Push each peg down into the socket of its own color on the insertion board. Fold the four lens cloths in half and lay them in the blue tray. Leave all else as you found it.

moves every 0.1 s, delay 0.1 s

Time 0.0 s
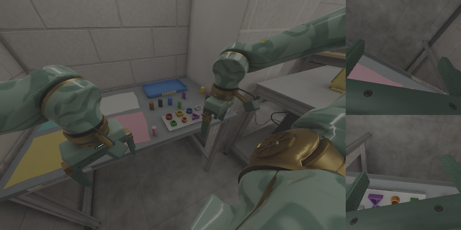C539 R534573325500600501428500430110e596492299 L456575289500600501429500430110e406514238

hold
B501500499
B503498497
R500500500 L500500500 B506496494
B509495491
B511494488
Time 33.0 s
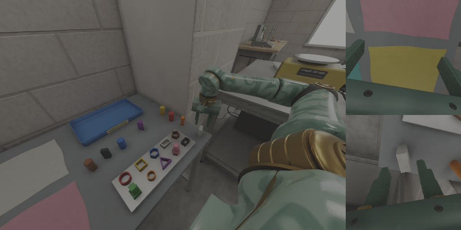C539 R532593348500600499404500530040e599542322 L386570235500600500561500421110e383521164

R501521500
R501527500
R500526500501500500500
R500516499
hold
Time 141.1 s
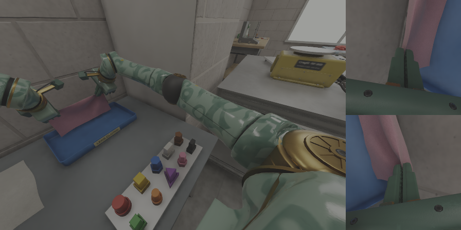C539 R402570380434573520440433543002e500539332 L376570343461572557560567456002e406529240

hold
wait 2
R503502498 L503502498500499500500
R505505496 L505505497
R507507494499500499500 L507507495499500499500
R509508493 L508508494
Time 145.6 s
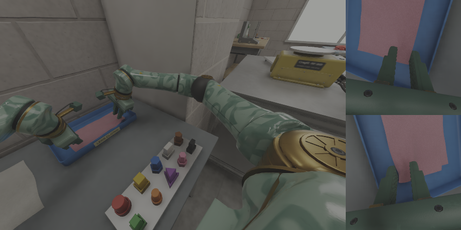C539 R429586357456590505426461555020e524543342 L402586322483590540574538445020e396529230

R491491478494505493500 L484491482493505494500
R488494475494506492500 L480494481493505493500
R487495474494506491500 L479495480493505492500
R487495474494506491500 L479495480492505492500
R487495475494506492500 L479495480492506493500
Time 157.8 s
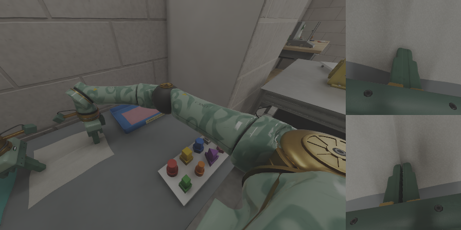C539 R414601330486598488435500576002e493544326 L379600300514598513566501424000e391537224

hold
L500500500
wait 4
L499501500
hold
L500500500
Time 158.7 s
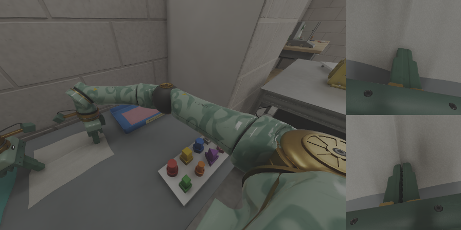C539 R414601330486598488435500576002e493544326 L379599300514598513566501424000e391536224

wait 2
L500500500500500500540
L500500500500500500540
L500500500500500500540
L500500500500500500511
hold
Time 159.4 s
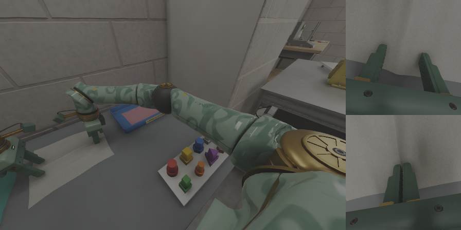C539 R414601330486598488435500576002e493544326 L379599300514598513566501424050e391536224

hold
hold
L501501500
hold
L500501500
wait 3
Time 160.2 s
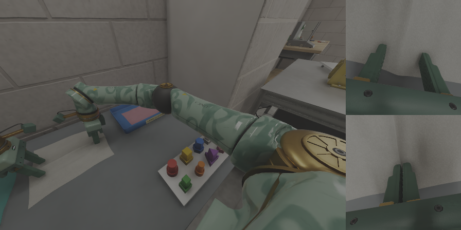C539 R414601330486598488435500576002e493544326 L379599300514598513566501424050e391537224

L500501500
L500502500
L501503501
L501503501
L501503500
L501504500
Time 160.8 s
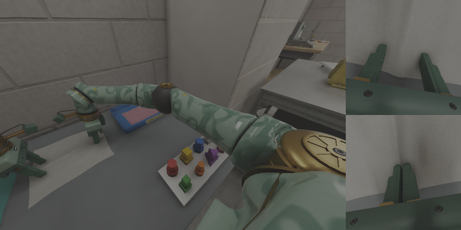C539 R414601330486598488435500576002e493544326 L379600300514598513566501424050e391537224

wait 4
L501503500
hold
hold
L501503500500500499497
hold
L501503500500500500497
L501504500
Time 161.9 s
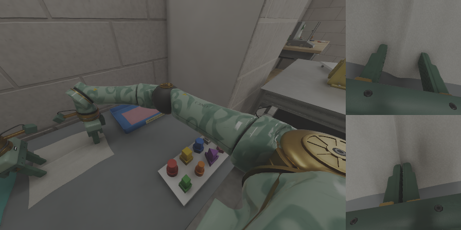C539 R413601330486598488435500576002e493544326 L379600300514598513566501425045e391537224

L501504500499500499497
L500503500
L500503500500500500497
L501504500
L501504499500500500497
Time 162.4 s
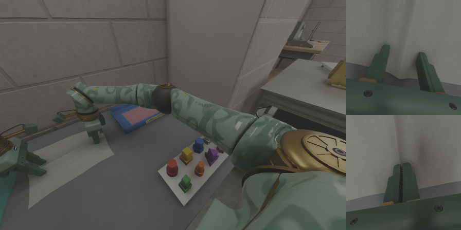C539 R413601330486598488435500576002e493544326 L379600300514598513566501425040e391537225

hold
L500503500499500499497
hold
L501504500500500500497
hold
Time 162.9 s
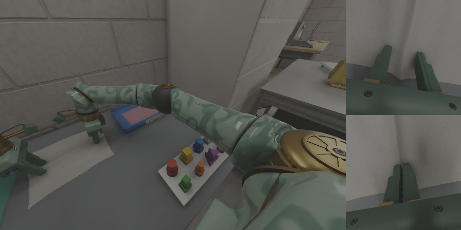C539 R413601330486598488435500576002e493544326 L379600300514598513566500425033e391537225

L501503499500500499497
hold
L501504500499500500497
hold
L501504500500500500497
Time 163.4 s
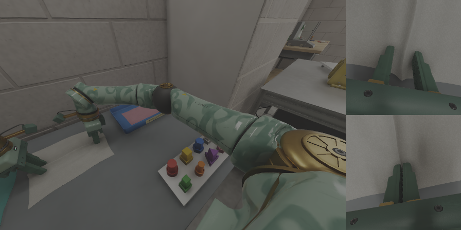C539 R413601330486598488435500576002e493544326 L379600300514598513566501425028e391537225

L501503499500500499500
L501503499500500499497
L500504500
L500504500499500500497
hold
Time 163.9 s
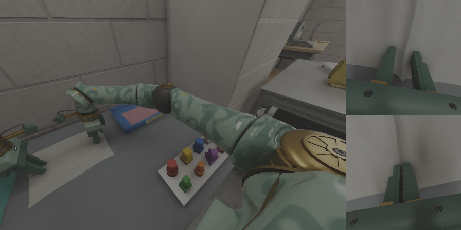C539 R413601330486598488435500576002e493544326 L379600300514598513566501425024e391537224

L501504499500500500497
hold
L501504499499500499497
hold
L500503500500500500497
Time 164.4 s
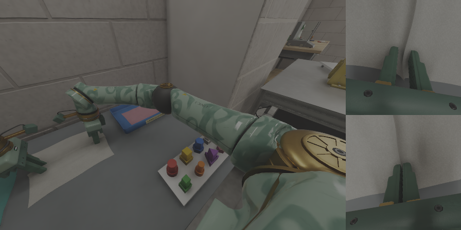C539 R413601330486598488435500576002e493544326 L379600300514598513566501425017e391537225

hold
L501504499500500499497
L501504499499500499500
L500504500499500500497
hold
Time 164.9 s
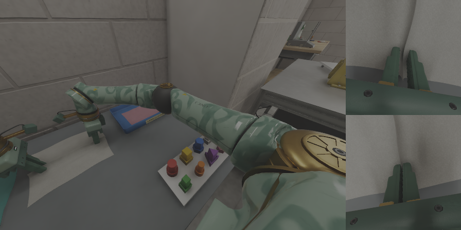C539 R413601330486598488435500576002e493544326 L379600300514598513566500425010e391537225

L501504499500500500497
hold
L500503500500500499497
hold
L500504500
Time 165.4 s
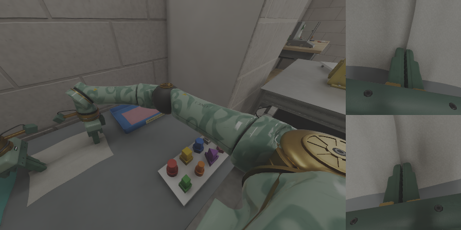C539 R413601330486598488435500576002e493544326 L379600300514598513566501425002e391537225

hold
hold
L500504500499500500508
hold
hold
hold
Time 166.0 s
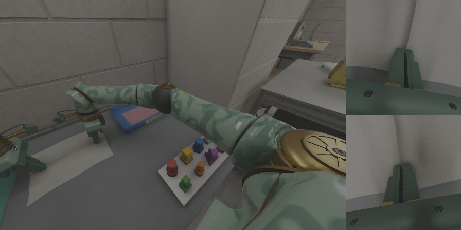C539 R413601330486598488435500576002e493544326 L379600300514598512566500425002e391537225

hold
R500498499500500500492 L500498500500501500492
R500492499 L500492500
R501483500 L500483500
R501476499 L501477499
R501474499 L501475499
R500474499 L500474500
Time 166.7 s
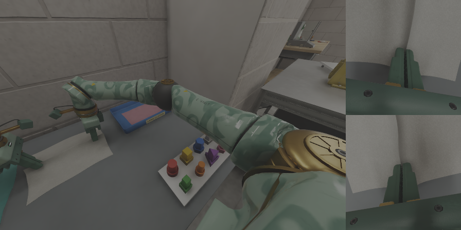C539 R414595329485598488435500576002e494541327 L379594300514598512565500424002e391534224

R500473500 L500473500
R501472499 L501472500
R501472500 L501473500
R501473501 L501474501
R501476503500500501500 L502476503501500501500
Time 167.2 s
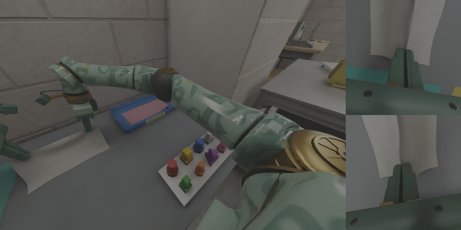C539 R414579330485598488435500576002e493531326 L380579300515598512565500424002e393525225

R501479505501499502500 L502479505502500502500
R502482508503498503500 L503482507503499503500
R502485512504498504500 L505485509503498504500
R502488516505497505500 L507488512504497505500
R503491518505497506500 L508491515506497506500
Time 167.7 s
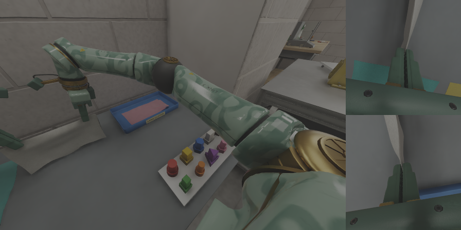C539 R414569334481598492433493574002e496526328 L381569304509598517566506425002e395520225

R503493521506496507500 L507493517507496507500
R503494522506496507500 L508495518507496507500
R504495522506496507500 L509495519507496507500
R504495522507496507500 L508495518507496507500
R503495522507496507500 L508495517507496507500
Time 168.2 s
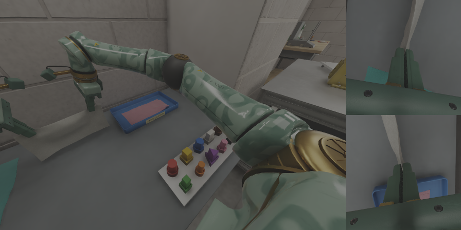C539 R416566345469595500430477567002e504526333 L385566314496596528570523432002e396519227

R503495522507496507500 L509495517507496507500
R504495522507496508500 L508495518507496507500
R504495522506496508500 L508494518506496508500
R503494522506496507500 L509494518506496508500
R503494522506496507500 L508494517507496507500
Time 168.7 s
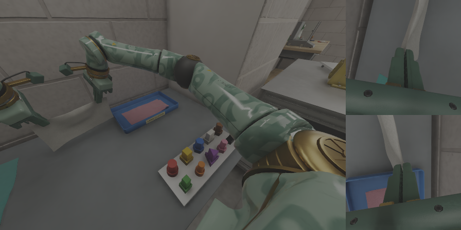C539 R418564356458590508429461559002e510528337 L389564322483591538570538440002e399518230

R503495519506497507500 L507495515506496506500
R503496516505497506500 L506495513505497506500
R502496512504498504500 L505496510504498505500
R501497509503499503500 L503497506503498503500
R501498504
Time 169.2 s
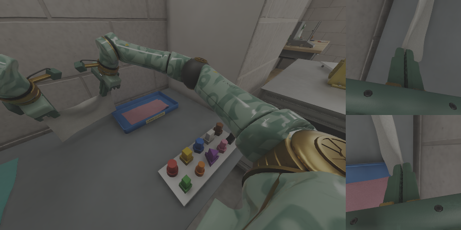C539 R419561366448584514431448550002e516530339 L392561330470584545569552449002e403517234

L501499500501500501500
hold
hold
hold
hold
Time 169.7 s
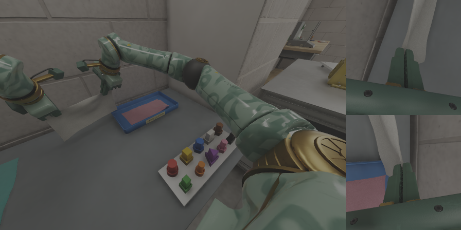C539 R419561367447583515431447550002e516530340 L393561331469583546568553450002e403517234

R500499499
L501499499
hold
R500500499
hold
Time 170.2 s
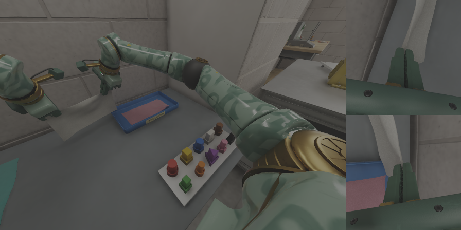C539 R419561367447583515431447550002e516530339 L393561331469583546568553450002e403516234

hold
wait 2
B500497495
B501490482
B501480464
R504499502500499501500 B501471449
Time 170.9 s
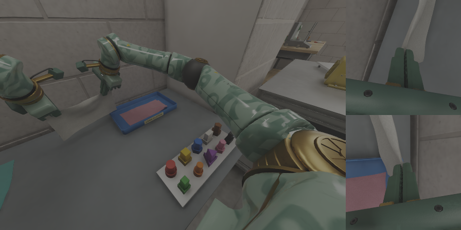C539 R419561367447584515431447550002e520530341 L393561331469583546569553450002e405517238

R504499502 B501466441
B501467442
B500473452
B500481467
hold
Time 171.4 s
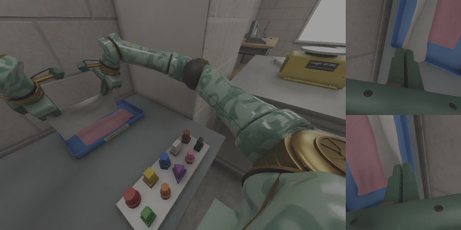C539 R419561367446583514431447549002e518530340 L393561330468583545568553450002e403516235

hold
hold
hold
hold
hold
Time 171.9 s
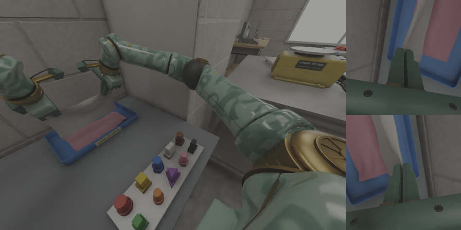C539 R419561367447583515431447549002e517530340 L393561331469583546568553450002e403517234

hold
hold
hold
hold
hold
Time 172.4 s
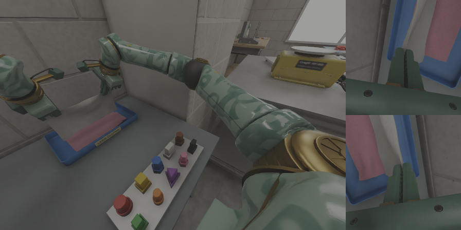C539 R419561367447583515431447549002e517530340 L393561331469583546568553450002e403517234

hold
hold
R497499502501500501500 L497500502501500501500
R493500505502500502500 L494500505502500502500
R490500508502500503500 L490500508502500503500
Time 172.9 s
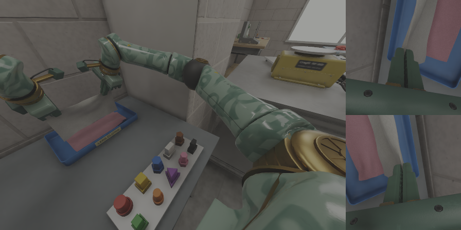C539 R418561368446583515431446549002e515531339 L392561331468583547568554451002e403517234

R488500510503501504500 L487500510503500504500
R486500511503501505500 L485500511503500504500
R484501512503500505500 L485501511503500504500
R484502513504500505500 L485502512504500505500
R485503511504501504500 L485504512504500505500
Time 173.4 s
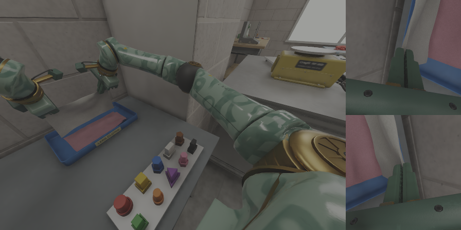C539 R412562373441579518435440547002e511533337 L385562336464579550565560453002e405520237

R487506510503501504500 L487507510503500504500
R488509509502500503500 L488509509502500503500
R490510507502500502500 L490509507502500502500
R491509505501500502500 L492509505
R494506504501500502500 L495507503501500501500
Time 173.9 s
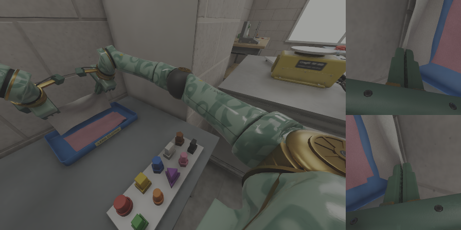C539 R405566378437574522438435544002e503536334 L378566342459574553561566456002e407525241

R496504503 L497505503501500501500
R499502502 L498502502
hold
L501499499
hold
